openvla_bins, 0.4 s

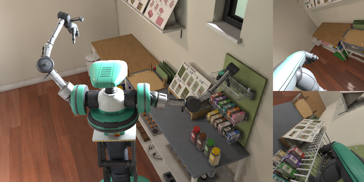R 617 -61 1764, 38 65 66, -38 -54 75, 72, tips 15 8 125, 21 95 127, 4 94 126, -12 89 122, -28 93 108. L -429 -372 1780, 4 80 60, -1 60 -80, 96, tips 15 12 123, 21 -106 124, 4 -106 125, -13 -107 122, -28 -104 102. Base. Camera 1543, -4 -80 -60

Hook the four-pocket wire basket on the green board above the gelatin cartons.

140 129 132 131 134 120 151 128 128 128 128 128 128 128 128 128 128 128 128 128 128 128 128 128 128 128 128 128 255 128 128 128 128 128 128 128 128 128 128 128 128 128 128 128 128 128 128
